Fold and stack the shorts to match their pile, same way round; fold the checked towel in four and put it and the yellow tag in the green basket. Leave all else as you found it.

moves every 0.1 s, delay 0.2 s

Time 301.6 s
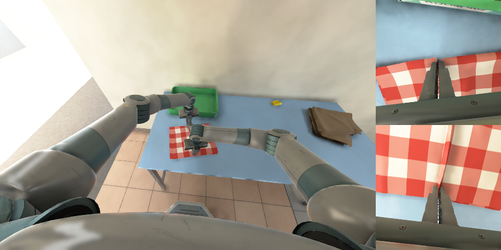C552 R509691341499600507599500515003e590609312 L501691394501600495599500515004e447588341 E505552

R500478498 L500477498
R500477499 L500477499
R500479499e502488507 L500478499
R500482499 L500482499
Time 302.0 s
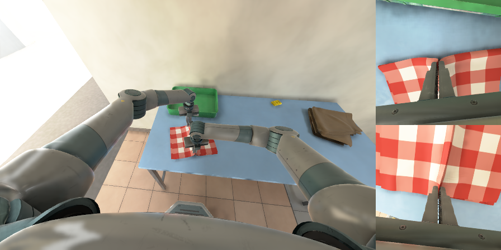C552 R509684341499600508599500515003e592606314 L501684394501600495599500515004e444584343 E505552

R500486499 L499485498
R500491499 L499490499
hold
R500498499
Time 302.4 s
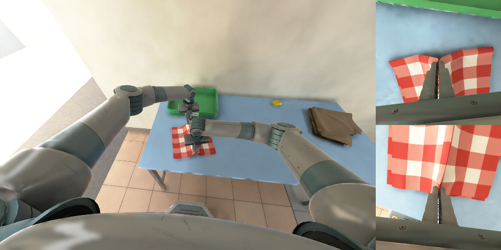C552 R509678341499600507599500515003e592603315 L501678394501600495599500515004e441580344 E505552

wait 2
R500496499 L500496498
R499492499499500500500 L500492498
R499488499 L500487499
R499486499 L500485499
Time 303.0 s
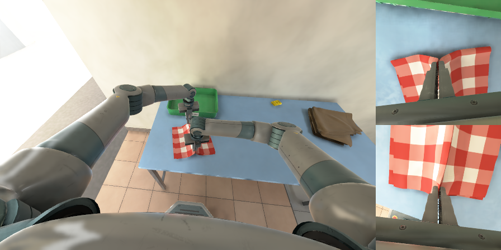C552 R509677341499600507599500515003e592603316 L501678394501600495599500515004e441579344 E505552

R499484498 L500483499
R500482498 L501482498
R499480499 L501480499
R500479499499500500500 L500479499
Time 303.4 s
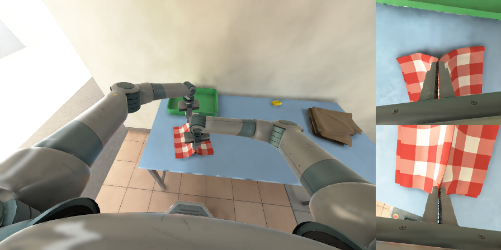C552 R509673341499600506599500515003e593601317 L501673394501600495599500515004e439577345 E505552

R500478499 L500478499
R499477499 L499477499e499487503
R499475499499499499500 L500475499500499500500e499484503
R500474499 L499473499
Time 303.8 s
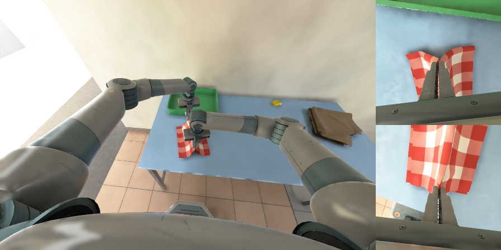C552 R509666341498600506599501515003e593598318 L501666394501600495599500515004e438573346 E505552

R500472500499497500500 L497471499500497500500
R500470501500496500500 L495470500500496500500
R501468503500495500500 L493468501500495500500
R501468504500495500500e501479509 L491468502500495500500
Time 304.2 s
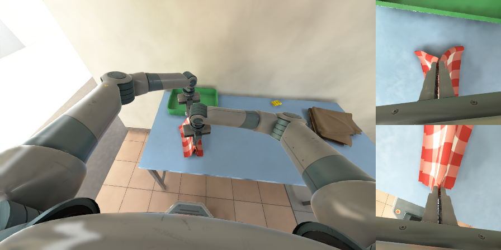C552 R509658341499600505599500516003e593593321 L501658394501600495599500517004e435567347 E505552

R501470505500495500500e501479509 L490469502500495500500
R501471506500495500500 L488471502500494500500
R501475507500492499500 L486475502500492500500
R501478508500489499500 L484477502500489499500e485487499
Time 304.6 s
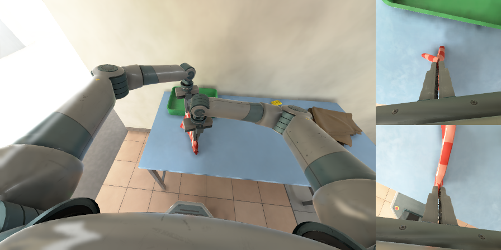C552 R509649342499600505598500522003e593587324 L499649395502600495598499522004e431561347 E505552

R501480510501486498500 L481480502500486499500e482488498
R501481512501485498500 L478481502501485498500e480489499
R501482515501484498500 L475483502501484498500
R501484516501484498500 L473484502501485498500
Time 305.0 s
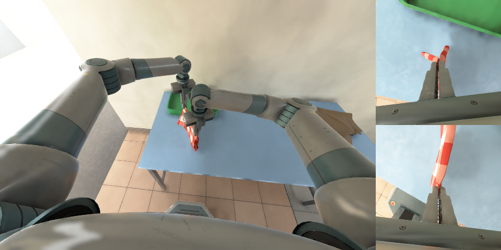C552 R510640345499600505594499533003e593580326 L493639396503600496594499534004e425556347 E505552

R501485518501484499500 L472485503500484498500
R501487519501485499500 L472487503500484498500
R501489520502484498500 L474489502501484498500
R501491521502484498500 L475490502502484499500
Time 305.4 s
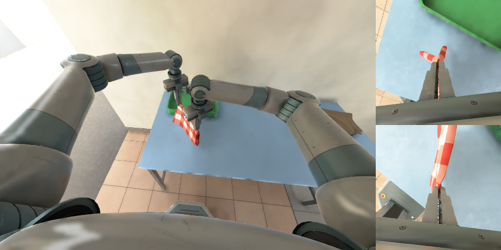C552 R510634351500600506586497551003e592574328 L485634398506600498586496550004e415553346 E505552

R500492522503483498500 L474492502502483499500
R500492524503483498500 L474492501502482498500e475495491
R499493525504482498500 L475493501502482498500
R498494526504482498500 L475493500503482498500
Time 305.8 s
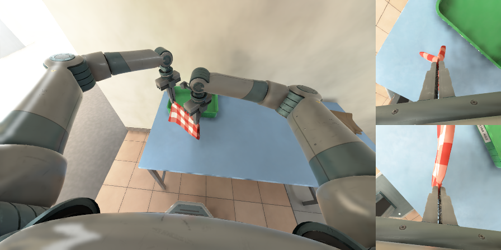C552 R511631358501600507577495564003e591570329 L477631399508600500576494564004e406551343 E505552

R497494526503482498500 L476495499503483498500
R497495526503483498500 L478495499503483498500
R497496525503484498500 L482496498503483498500
R498497523503484498500 L484497498502484498500
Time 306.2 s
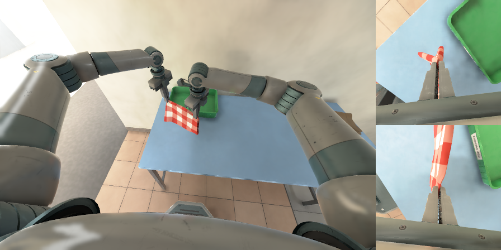C552 R510629368501599512559490580003e589567331 L467629400510599506559490580004e396550340 E505552

R498497521503485499500 L486498497502485499500
R498497520503486499500 L488498497502486499500
R498498519503487499500 L489498495503487499500
R498498517503488499500 L490498495503488499500
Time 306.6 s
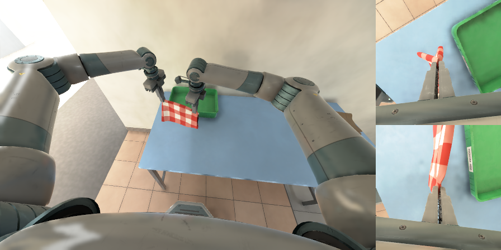C552 R509628377501599515542486590003e586565332 L461629399511599510542486590004e390550336 E505552

R498499515503488500500 L490498494502488500500e491497495
R498499514503489500500 L492498494502489500500e494497497
R498499513503490500500 L494498495502490500500e495497497
R498498512502490500500 L495498495502490500500
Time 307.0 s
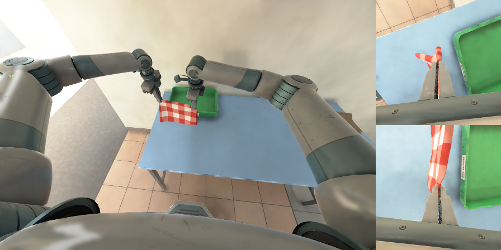C552 R508628383500598518528483594003e584564333 L457628398510598515528483594004e385549334 E505552

R498498510502491500500 L495498495501491499500
R498498509502492500500 L496498494501492499500
R499498508502493500500 L497498494501493500500
R499499506501494500500 L498499495501494500500
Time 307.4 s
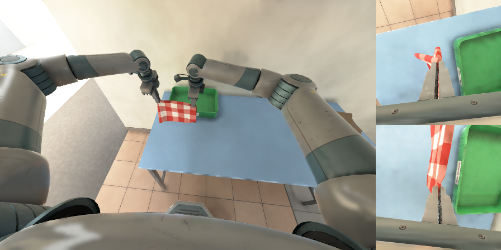C552 R507628387498598520518481597003e583563333 L455628397509598518518481597004e382548332 E505552

R500499504501496500500
L500499498
hold
hold
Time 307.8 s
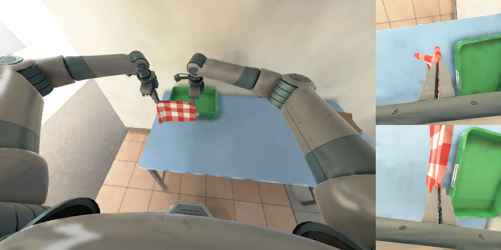C552 R506628391496598521510480597003e583563333 L453628396508598520509480597004e381548331 E505552

hold
hold
hold
R502498498 L502498498
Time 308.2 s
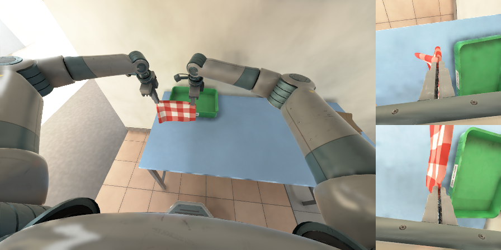C552 R506628391496598521509479597003e582563333 L453628396508598520509480597004e381548331 E505552

R503498498
hold
hold
hold
hold
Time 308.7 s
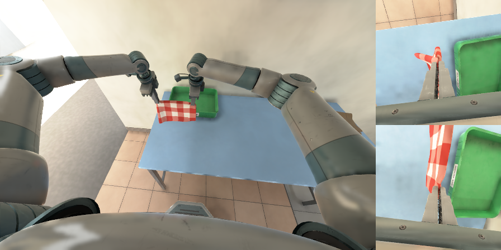C552 R507627391496598521510479597003e583563333 L453628396508598520509480597004e381548331 E505552

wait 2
B504498500
B510496500
B517492499
B523489498
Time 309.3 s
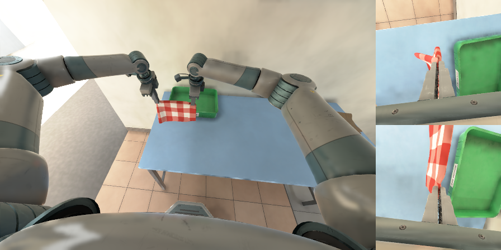C552 R507627391496598522509479597003e583563333 L454627396508598520509479597004e381548332 E505552

R502501501 B530486498
B536484498
B541481498
B544479498
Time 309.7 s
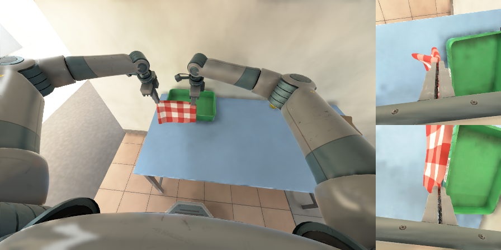C552 R507628391496598521510479597003e583563334 L454628396508598520509480597004e382548332 E505552

B547478498
B549477497
B551476497
B551476497
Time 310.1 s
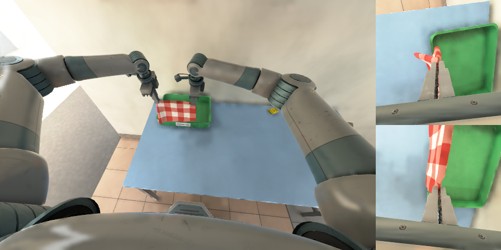C552 R507628391496598521510479597003e583563333 L454628396508598520509480597004e381548332 E505552

B551477497
B549478497
B546479498
B542480498
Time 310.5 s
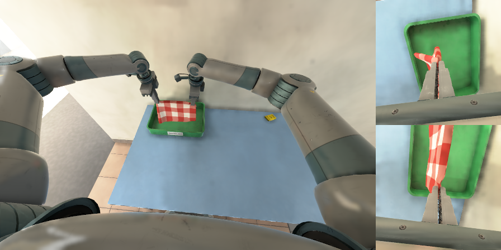C552 R506628391496598521510479597003e581563330 L453628395508598520509480597004e379548328 E505552

B537482498
B532485498
B526488498
B520491499
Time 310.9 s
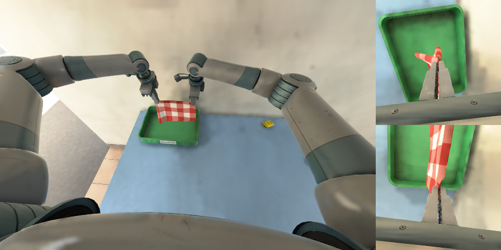C552 R506628390496598521510479597003e582563331 L453628395508598520509480597004e379548329 E505552

B513494500
B506497500
hold
hold
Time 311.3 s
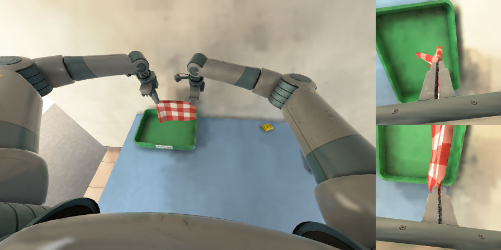C552 R506628390496598521510479597003e582563332 L453628395507598520509480598004e380548330 E505552

hold
hold
hold
hold
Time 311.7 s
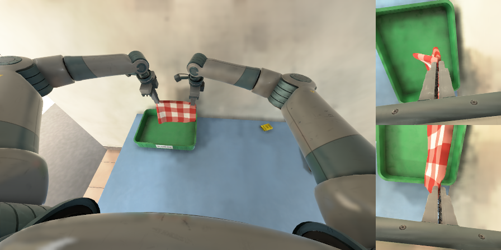C552 R507627391496598522509479597003e583563334 L453627396508598520509479597004e381548332 E505552

hold
hold
hold
hold
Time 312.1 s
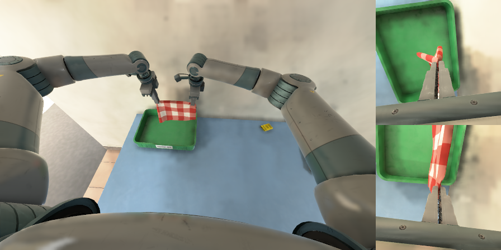C552 R506628391496598521510479597003e583563333 L453628395508598520509480597004e381548331 E505552

hold
hold
hold
hold
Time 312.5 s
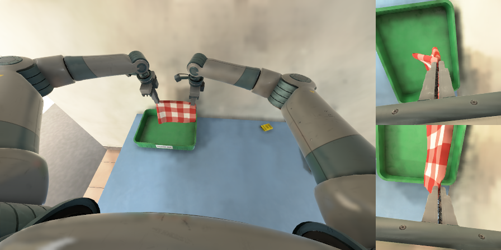C552 R507628391496598521510479597003e583563333 L453628396508598520509480597004e381548331 E505552

hold
hold
hold
hold
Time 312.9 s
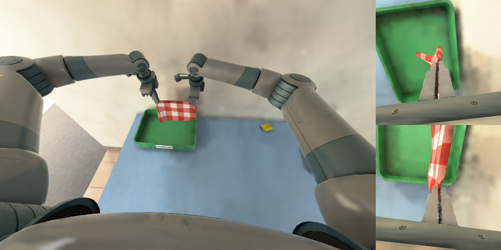C552 R507628391496598521510479597003e583563333 L453628396508598520509480597004e381548331 E505552

R498499502501500500500 L498499502501500500500
R495500505 L495500505
R491501508502500500500 L491500508502500500500
R488502510503500500500 L488501510503500500500
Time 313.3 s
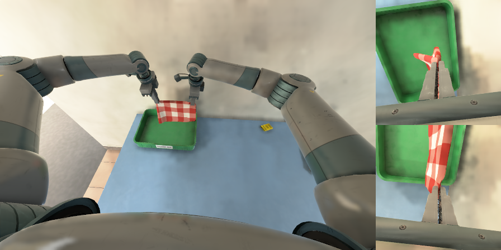C552 R506628391496598522510479597003e583563333 L453628396508598520509479597004e381548331 E505552

R486502512504499499500 L486502512504500500500
R485503513504499499500 L485504513504499500500
R485505515505500499500 L484505515505499500500
R485507515505500500500 L484506515505499500500
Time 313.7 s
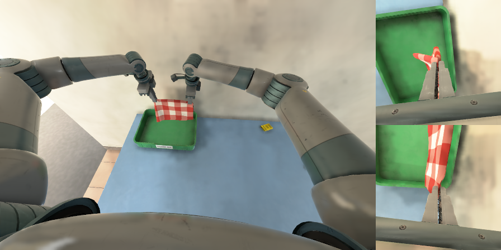C552 R502629395497597524509476597003e578563334 L449629400508597523509476597004e379549330 E505552

R485508515505500500500 L484507515505500500500
R486509515505499500500 L485508515505500500500
R486511514505499500500 L485510515505500500500
R487513514505500499500 L486512514505499500500
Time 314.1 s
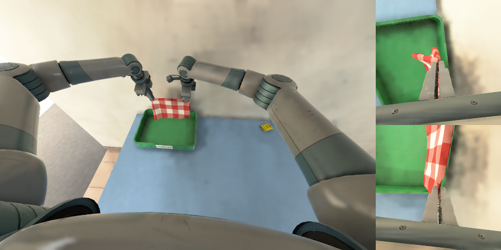C552 R497631400497596529509472595003e571564335 L444631405508596528509472596004e377551328 E505552

R487514513505500500500 L487514513505499500500
R488515513505500500500 L488516512505500500500e500510499
R489518512505500500500 L489518511505500500500e501510500
R491519510505500500500 L490519511505500500500e501510500
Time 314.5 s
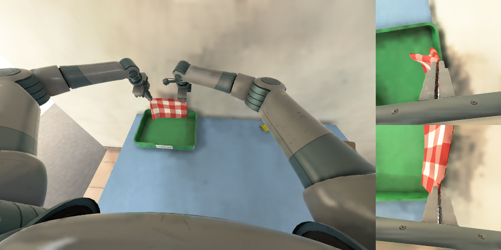C552 R492636406498594534508466594003e564567335 L438636411508594533508466594004e376554327 E505552

R492520509504500500500 L491520510504500500500
R493519508504499500500 L492520508504500500500
R494518507503499500500 L494518507504499500500
R496517506503500499500 L495517505
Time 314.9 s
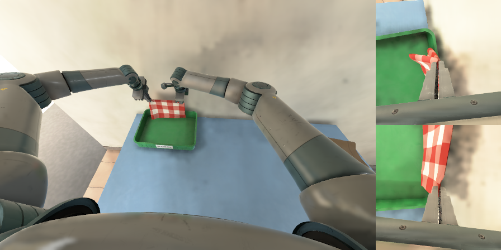C552 R488642410498592538508462592003e559571335 L435642415508592538508462592004e375557327 E505552

R496514504503500500500e487508497 L496514504503500500500
R498511503503500500500e489505498 L497512503502500500500
R499507501 L499507501
hold
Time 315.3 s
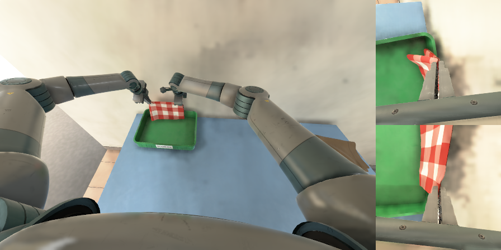C552 R486648413498591541508459591003e555574334 L433648417508591541508459591004e375561326 E505552

hold
hold
hold
hold
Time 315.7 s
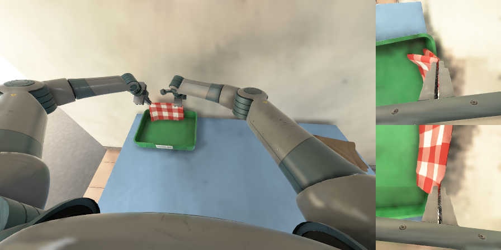C552 R486651413498590543508458590003e554575333 L432651418509590542508458590004e376562326 E505552

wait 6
R501499500501500500500 L501498500502500500500
R502499502503500500500 L501498502503500499500
R502499503504500499500 L501499503504500499500
R502498503505500499500 L501499504505500499500
R501498503505500499500 L502498504506500500500
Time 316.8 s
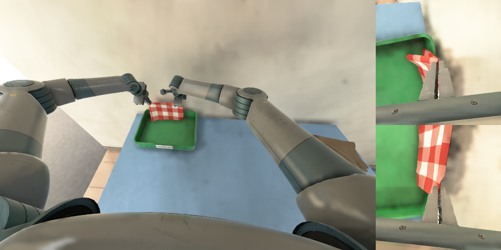C552 R486651414498590543508457590003e554576333 L432651418509590543508456590004e375563326 E505552

R501499503506500500500 L502498504506500500500
R501499503507500500500 L502499503506500500500
R502500503507500500500 L501500502507500500500
R502501501506500500500 L501502501506500500500
